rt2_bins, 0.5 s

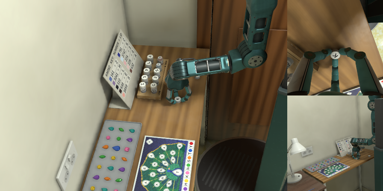R 331 94 16, 0 0 -100, -69 72 0, 25, tips 0 -20 153, 18 11 153, -18 10 153. Base. Camera -205 1067 1258, 40 -55 -74, -86 -51 -9

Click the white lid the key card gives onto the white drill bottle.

0 133 124 159 128 128 126 242 128 136 124 118 122 123 137 122 123 128 128 128
